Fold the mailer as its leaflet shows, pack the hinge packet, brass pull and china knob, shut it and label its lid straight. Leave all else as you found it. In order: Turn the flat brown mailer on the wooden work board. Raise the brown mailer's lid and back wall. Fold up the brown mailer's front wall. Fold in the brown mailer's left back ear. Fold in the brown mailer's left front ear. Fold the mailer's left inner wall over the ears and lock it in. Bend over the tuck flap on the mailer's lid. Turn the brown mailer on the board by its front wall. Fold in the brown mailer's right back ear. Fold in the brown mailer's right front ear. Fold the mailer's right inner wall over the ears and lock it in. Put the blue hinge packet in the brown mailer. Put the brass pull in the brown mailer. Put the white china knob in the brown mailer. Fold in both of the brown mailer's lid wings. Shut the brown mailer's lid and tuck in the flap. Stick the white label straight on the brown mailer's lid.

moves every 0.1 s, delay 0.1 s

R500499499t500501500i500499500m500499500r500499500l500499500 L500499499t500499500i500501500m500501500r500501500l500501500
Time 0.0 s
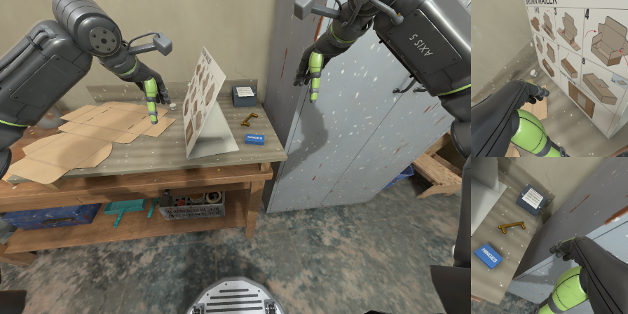C544 R550540357500600500496500600096t515488623i521606624m504606625r487607622l472604602e604531292 L448551352500600501504501400096t515512623i521394624m504394625r487393622l472396602e395540286 E498544

R500497487t500505501i500495501m500495500r500495500l500497502 L500499493t500489501i500512501m500512500r500512500l500509505
R501495468t500504501i500494501 L501499483i500513501l500508504
R502495467t500508501i500493501m500495500r500495500 L500498483t500485501i500513501m500512500r500512500
R501496483t500507500i500494500m500495500r500495500l500498501 L500498491t500487500i500512500m500512500r500512500l501510504
Rt500506500i500495500m500495500r500495500l500497502 L500499498t500487500i500511500m500512500r500512500l500513502
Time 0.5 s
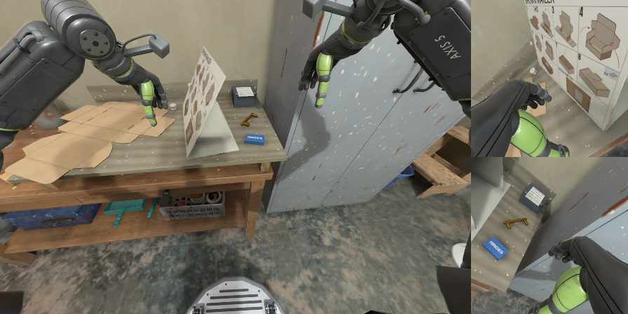C544 R551539347500600500496500600086t515497624i521597626m504600625r488600622l472601604e608531289 L448551347500600501504501400070t515496625i521411626m504409625r488409622l473408608e393541285 E498544

Rt500505500i500496500m500495500r500495500 Lt500488500i500510500m500512500r500512500l500513501
Rt500506500i500495500m500495500r500495500l500498501 Lt500488500i500511500m500512500r500512500l500510500
Rt500506500i500495500m500495500r500495500l501495502 Lt500490500i500511500m500512500r500512500l500509499
R500494497t500505500i500496500m500495500r500495500l500495502e500495500 L500494498t500492500i500506500m500505500r500505500l500504500e500495500
R500487498t500505500i500495500m500495500r500495500l500495502e500488500 L500487499t500498500i500504500m500505500r500505500l500504500e500487500
